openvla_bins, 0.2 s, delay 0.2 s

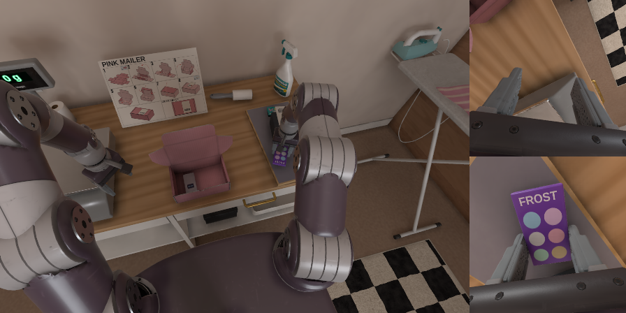R 200 -21 976, -1 55 83, -97 -20 13, 54. L -370 80 726, 0 53 85, -46 75 -47, 68. Base. Camera 1678, 0 -54 -84

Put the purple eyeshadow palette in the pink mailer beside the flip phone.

116 119 99 129 125 122 140 128 128 128 128 128 128 185 128 128 128
